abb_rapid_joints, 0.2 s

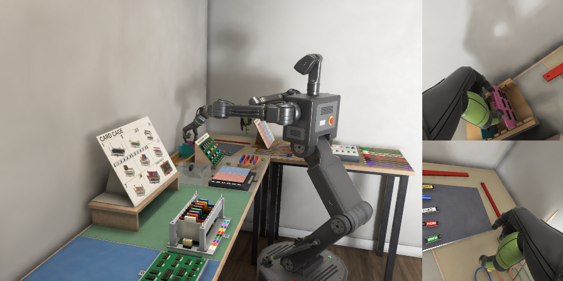R joints 90 19 -94 98 -127 95 -77, 532 -49 150, 2 0 -100, 91 -42 2, 39, tips 15 10 124, 15 84 125, 6 44 74, -10 40 66, -21 39 60. L joints 91 35 -105 66 60 -61 73, 672 295 105, 1 0 -100, -87 -49 0, 23, tips 15 -19 124, 15 -72 126, 7 -43 74, -10 -40 66, -22 -39 59. Torso joints 406. Base. Camera -1012 1704 702, 70 -66 -26, -68 -73 2
T_ROB_R: MoveAbsJ [90.3,18.8,-93.8,97.5,-127.5,94.9,-76.6], vmax, fine, tool0;
T_ROB_R: g_MoveTo 38.6;
T_ROB_R: Set_thumb [14.9,10.1,124.4];
T_ROB_R: Set_index [14.9,83.7,125.5];
T_ROB_R: Set_middle [6.2,43.6,74.1];
T_ROB_R: Set_ring [-9.8,40.4,66.1];
T_ROB_R: Set_little [-21.5,38.6,59.9];
T_ROB_L: MoveAbsJ [91.1,34.6,-105.1,65.8,60.4,-61.3,73.3], vmax, fine, tool0;
T_ROB_L: g_MoveTo 23.4;
T_ROB_L: Set_thumb [14.7,-19.0,124.2];
T_ROB_L: Set_index [14.6,-71.6,125.8];
T_ROB_L: Set_middle [6.6,-43.2,74.0];
T_ROB_L: Set_ring [-9.7,-40.4,65.9];
T_ROB_L: Set_little [-21.6,-39.2,59.1];
Set_torso [405.6];
Set_base [0.0,0.0,0.0];

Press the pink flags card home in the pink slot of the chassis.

T_ROB_R: g_MoveTo 38.7;
T_ROB_R: Set_thumb [14.8,9.5,124.6];
T_ROB_R: Set_index [14.9,83.6,125.5];
T_ROB_R: Set_middle [6.2,43.6,74.2];
T_ROB_R: Set_ring [-9.9,40.2,65.5];
T_ROB_R: Set_little [-21.3,38.6,59.9];
T_ROB_L: g_MoveTo 6.8;
T_ROB_L: Set_thumb [16.7,-38.0,120.2];
T_ROB_L: Set_index [17.6,-51.6,119.8];
T_ROB_L: Set_middle [6.6,-43.2,72.0];
T_ROB_L: Set_ring [-9.7,-40.4,63.9];
T_ROB_L: Set_little [-21.1,-39.1,58.2];
Set_base [0.0,0.1,0.0];
